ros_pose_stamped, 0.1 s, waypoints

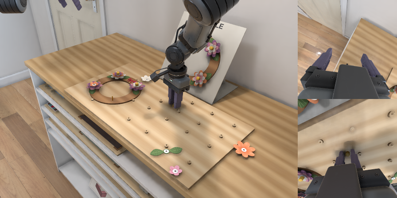R 226 -366 26, 0 0 -100, -45 -89 0, 23. L 508 380 222, 45 0 -89, 0 -100 0, 94. Base. Camera -539 -684 612, 72 40 -57, 49 -87 0
right_pose: {position: {x: 0.2264, y: -0.3656, z: 0.0265}, orientation: {x: -0.972, y: 0.233, z: 0.000, w: 0.000}}
right_gripper: {position: 0.0226}
left_pose: {position: {x: 0.5076, y: 0.3803, z: 0.2221}, orientation: {x: 0.973, y: 0.000, z: 0.232, w: 0.000}}
left_gripper: {position: 0.0940}
base: {forward: 0.0000, left: 0.0000, turn_left: 0.000}

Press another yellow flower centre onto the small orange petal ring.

right_pose: {position: {x: 0.2264, y: -0.3659, z: 0.0275}, orientation: {x: -0.972, y: 0.233, z: 0.000, w: 0.000}}
right_gripper: {position: 0.0095}
left_pose: {position: {x: 0.5074, y: 0.3801, z: 0.2210}, orientation: {x: 0.973, y: 0.000, z: 0.232, w: 0.000}}
base: {forward: 0.0006, left: 0.0002, turn_left: 0.000}
